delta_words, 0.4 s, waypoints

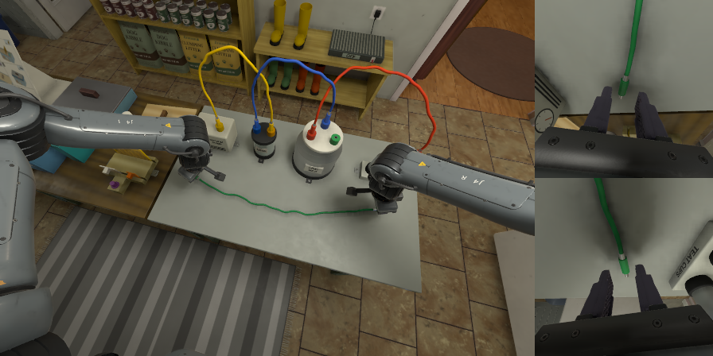R 381 677 216, 38 93 0, -1 0 100, 34. L -261 677 336, -31 93 21, -55 0 -83, 35. Base. Camera 735, 0 91 42, 100 0 0

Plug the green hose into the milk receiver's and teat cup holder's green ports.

R right 16 down 40 away 1 tipaway 0 L left 13 down 40 away 9 tipaway 0 B500500500
